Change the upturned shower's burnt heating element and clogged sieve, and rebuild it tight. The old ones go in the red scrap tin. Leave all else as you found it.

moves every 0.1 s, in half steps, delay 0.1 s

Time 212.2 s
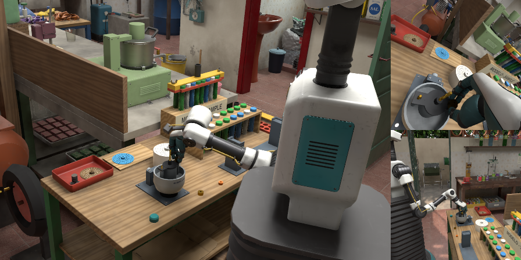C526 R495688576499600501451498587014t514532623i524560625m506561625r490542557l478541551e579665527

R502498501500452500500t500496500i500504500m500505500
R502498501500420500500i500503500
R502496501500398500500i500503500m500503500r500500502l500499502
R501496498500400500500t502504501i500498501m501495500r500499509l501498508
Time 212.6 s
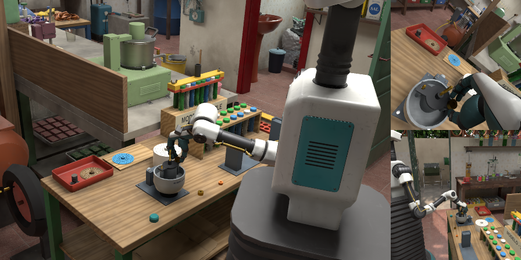C526 R495689577499600501423499564023t514528624i524564625m506566625r490542557l478541552e588660536

R499494497499434502500t501503501m501495500
R497496497499474502500t501504501m500495500
R498496495499498502500t500505500i500501500m500495500r500500502
R498498495500504500500t500501500m500495500
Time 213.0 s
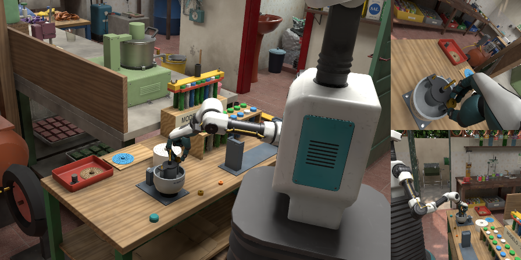C526 R495688577498600501405498531016t514531625i524564626m506561626r490541566l479539559e597648551

R499498497500506500500t501502500i500498500m500499500
R499498497500508500500t502509497i499494498m500496497r500500499l500500499
R499498497500520500500t503518494i498490497m499493496r500500497l500500497
R500498496500534500500l501500497
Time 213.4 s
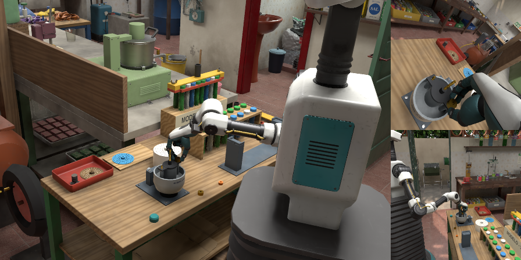C526 R495688577498600501406498535014t514532624i524562625m506560625r490540565l479539559e597649550

R498496495500542500500t503515495r500500497
R496496494500544500500t504517495i499491498m500492497r500500497l501501498
R495496496501544498500t506518494i499491497m500490496l500500498
R495496496501544498500t507521493i499490497m500489495r500500497l500500498
